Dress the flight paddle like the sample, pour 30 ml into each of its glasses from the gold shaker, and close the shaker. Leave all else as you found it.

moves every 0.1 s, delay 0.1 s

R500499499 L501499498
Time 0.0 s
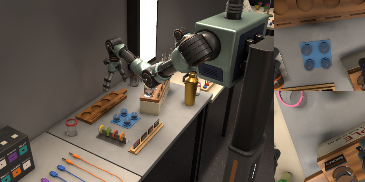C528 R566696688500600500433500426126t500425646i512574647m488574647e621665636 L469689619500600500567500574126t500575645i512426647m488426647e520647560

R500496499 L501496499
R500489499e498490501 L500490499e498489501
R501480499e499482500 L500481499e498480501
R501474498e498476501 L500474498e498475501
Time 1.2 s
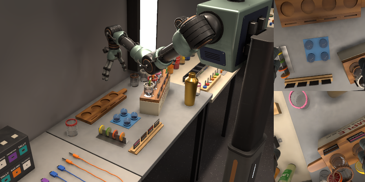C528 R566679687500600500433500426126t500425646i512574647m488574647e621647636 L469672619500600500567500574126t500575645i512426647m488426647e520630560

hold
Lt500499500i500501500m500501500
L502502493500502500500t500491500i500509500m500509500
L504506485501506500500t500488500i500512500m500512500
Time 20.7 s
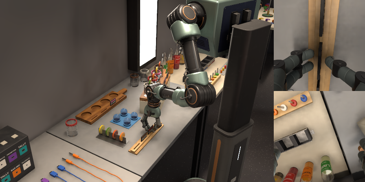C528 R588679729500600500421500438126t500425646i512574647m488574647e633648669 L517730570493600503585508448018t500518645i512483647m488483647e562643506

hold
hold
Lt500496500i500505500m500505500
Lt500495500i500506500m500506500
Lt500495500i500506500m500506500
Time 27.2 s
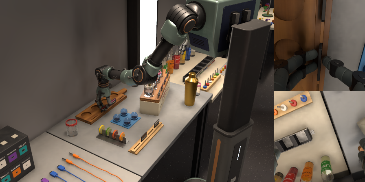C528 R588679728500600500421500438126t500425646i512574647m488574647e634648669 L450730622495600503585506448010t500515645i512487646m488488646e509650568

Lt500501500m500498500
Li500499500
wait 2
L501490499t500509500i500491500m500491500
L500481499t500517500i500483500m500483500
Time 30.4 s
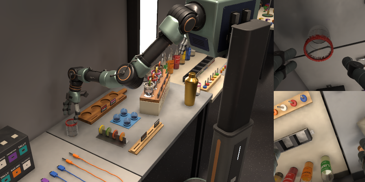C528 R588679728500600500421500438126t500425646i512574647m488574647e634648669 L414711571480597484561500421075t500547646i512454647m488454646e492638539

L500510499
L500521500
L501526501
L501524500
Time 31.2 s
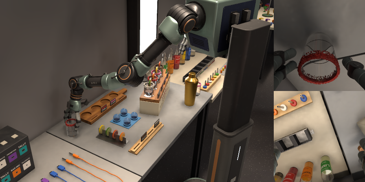C528 R588679728500600500421500438126t500425646i512574647m488574647e634648669 L413724571480597484561500421075t500547646i512454647m488454646e492640547

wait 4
L501498500
hold
hold
L501499499
hold
Lt500496500i500504500m500505500
Lt500488500i500512500m500512500
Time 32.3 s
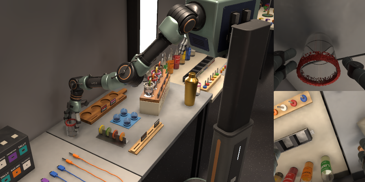C528 R588679728500600500421500438126t500425646i512574647m488574647e634648669 L413725571480597484561500421075t500547646i512454647m488454646e492640548

Li500512500m500512500
Lt500489500i500511500m500511500
Lt500497499i500502500m500503500
Lt500495499i500504500m500504500
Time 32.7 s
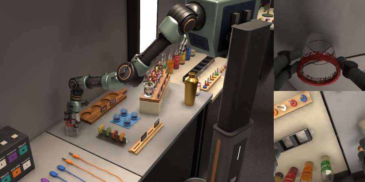C528 R588679728500600500421500438126t500425646i512574647m488574647e634648669 L413725571480597484561500421053t500536646i512465647m488466646e492640548

Lt500494498i500504499
Lt500493499i500506499m500505499
Lt500493499m500506499
hold
L501498500
hold
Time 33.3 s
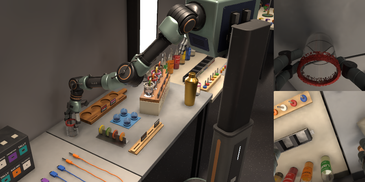C528 R588679728500600500421500438126t500425646i512574647m488574647e634648669 L413725571480597484561500421052t500535645i512466647m488467646e492640548

hold
L502487501
L504477506500501500500
L510476520500504500500
L516481535500506500500
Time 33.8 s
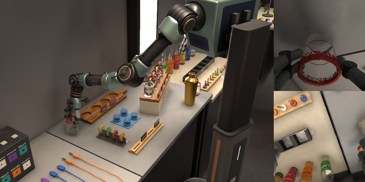C528 R588679728500600500421500438126t500425646i512574647m488574647e634648669 L415718575479597485559500419052t500535645i512466647m488467646e493640545

L520486545500508500500
L521490549500508500500
L523493550500508500500
L522493549500508500500
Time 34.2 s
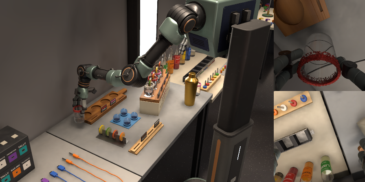C528 R588679729500600500421500438126t500425646i512574647m488574647e634648669 L423714594478597487550500413052t500535645i512466647m488467646e498644553

L522492549500509500500
L522492548500508500500
L522492549501508500500
L521494548501508500500
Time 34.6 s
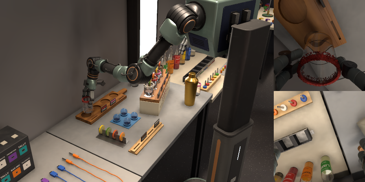C528 R588679728500600500421500438126t500425646i512574647m488574647e634648669 L431712615476597490539500408052t500535645i512466647m488467646e503647567

L519500541500507500500
L516506533500506500500
L510511519
L504512507
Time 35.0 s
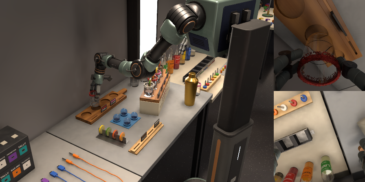C528 R588679729500600500421500438126t500425646i512574647m488574647e634648669 L437713629476597492531500405052t500535645i512466647m488467646e507646576

L501507500
hold
hold
L501499499500501500500
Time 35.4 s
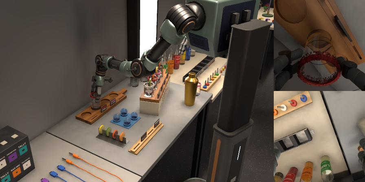C528 R588679728500600500421500438126t500425646i512574647m488574647e634648669 L438716630476597492531500405052t500535645i512466647m488467646e507646578

hold
L501498499
hold
hold
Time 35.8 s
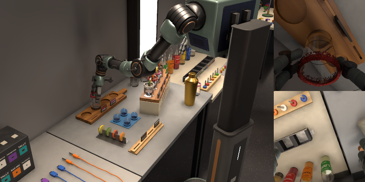C528 R588679729500600500421500438126t500425646i512574647m488574647e634648669 L438716630476597492531500405052t500535645i512466647m488467646e507646578

L501501498
L500502499
L500503499501500500500
L500502500
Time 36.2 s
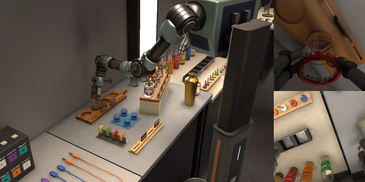C528 R588679729500600500421500438126t500425646i512574647m488574647e634648669 L437717630476597493531500405052t500535645i512466647m488467646e507645579

L501504499
L501504500
L501505499
L501505499
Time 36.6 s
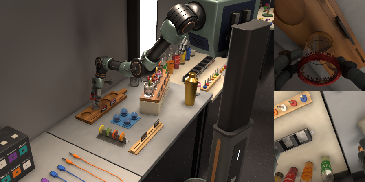C528 R588679728500600500421500438126t500425646i512574647m488574647e634648669 L437720630476597493531500405052t500535645i512466647m488467646e507645579

L501505499
L501503499
L500501499
hold
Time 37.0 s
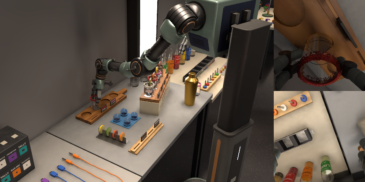C528 R588679729500600500421500438126t500425646i512574647m488574647e634648669 L437722630476597493531500405052t500535645i512466647m488467646e507645580

L501499499
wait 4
L501499498
hold
hold
hold
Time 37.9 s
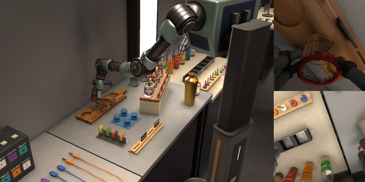C528 R588679729500600500421500438126t500425646i512574647m488574647e634648669 L437722630476597493531501405052t500535645i512466647m488466647e507645580

Lt500497500i500503500m500503500
Lt500499500i500500501m500500501
Lt500501500i500498500m500498500
L500500499t500503500i500497500m500497500
Lt500504500i500496500m500496500
Lt500507500i500493500m500493500
hold
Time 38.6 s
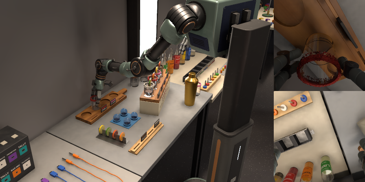C528 R588679729500600500421500438126t500425646i512574647m488574647e634648669 L437722630476597493531501405062t500540645i512461647m488462647e506645580

hold
Lm500498500
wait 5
L501495499
L501488499
